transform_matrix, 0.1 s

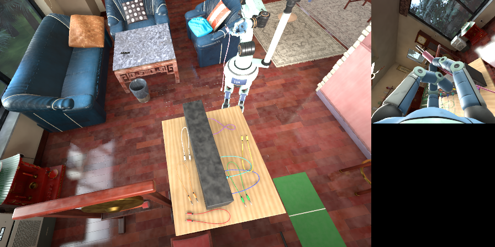R 308 -137 637, 68 -73 6, 3 -5 -100, 12, tips 0 28 99, 6 4 146, -7 4 146. Base. Camera 1357 -61 1254, -47 -22 -86, -28 96 -9
matrix: -0.733 0.033 0.679 0.308 -0.680 -0.046 -0.732 -0.137 0.007 -0.998 0.056 0.637; gripper: 0.012; thumb: 0.000 0.028 0.099; index: 0.006 0.004 0.146; middle: -0.007 0.004 0.146
base: 0.000 0.000 0.000

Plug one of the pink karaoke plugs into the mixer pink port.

matrix: -0.734 0.032 0.679 0.309 -0.679 -0.046 -0.732 -0.137 0.008 -0.998 0.056 0.637; gripper: 0.018; thumb: 0.000 0.028 0.100; index: -0.011 0.002 0.136; middle: 0.011 0.002 0.136
base: -0.003 0.026 -0.017
